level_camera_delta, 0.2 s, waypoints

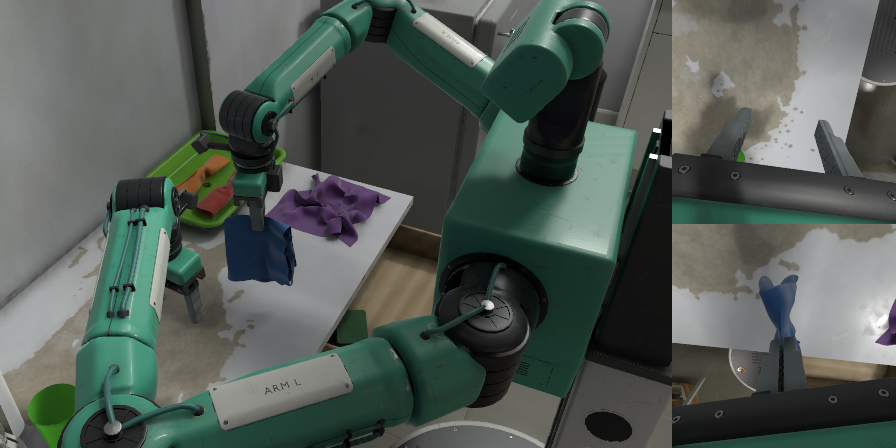R -129 729 923, 1 100 0, 12 0 99, 2. L -241 750 739, 5 100 7, 86 -1 -51, 67. Base. Camera 1692, 0 62 78, 100 -1 0

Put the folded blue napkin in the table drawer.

R503490497500484500501 L499500497507503494503 B500500500
